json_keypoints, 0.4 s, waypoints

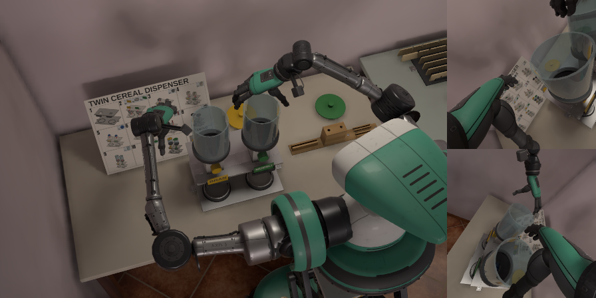R 442 160 1184, -4 1 -100, 26 97 0, 96, tips 16 -27 114, 21 118 116, 4 119 117, -13 116 116, -27 111 98. L 469 442 1125, 0 1 -100, -90 43 0, 96, tips 15 26 115, 21 -120 115, 4 -120 116, -12 -121 113, -28 -116 93. Base. Camera -394 487 2464, 49 -12 -86, -28 -96 -2
{"right": {"points": [446.5, 159.9, 1303.8, 427.2, 104.4, 1184.1, 457.0, 216.5, 1183.6], "thumb": [16.1, -27.3, 114.5], "index": [21.4, 118.3, 116.0], "middle": [4.0, 118.8, 117.5], "ring": [-12.7, 115.5, 115.9], "little": [-27.4, 110.7, 97.8]}, "left": {"points": [468.8, 440.5, 1244.6, 416.5, 466.4, 1124.8, 521.3, 416.8, 1124.4], "thumb": [15.1, 25.8, 114.9], "index": [20.9, -119.7, 115.3], "middle": [4.2, -120.4, 116.5], "ring": [-12.5, -120.5, 113.0], "little": [-28.0, -116.5, 92.9]}, "base": [0.0, 0.0, 0.000]}

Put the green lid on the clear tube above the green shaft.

{"right": {"points": [467.6, 128.5, 1332.5, 443.4, 74.9, 1212.9, 483.1, 183.9, 1212.3], "thumb": [15.4, -19.8, 118.9], "index": [21.5, 111.8, 121.3], "middle": [4.0, 112.0, 122.6], "ring": [-12.8, 109.9, 119.7], "little": [-28.0, 105.4, 101.9]}, "left": {"points": [468.8, 440.6, 1244.5, 416.5, 466.5, 1124.7, 521.4, 416.9, 1124.3], "thumb": [15.0, 26.0, 114.7], "index": [20.9, -119.6, 115.4], "middle": [4.3, -120.4, 116.1], "ring": [-12.4, -120.6, 113.0], "little": [-28.1, -117.4, 92.4]}, "base": [-0.3, 0.6, 0.000]}
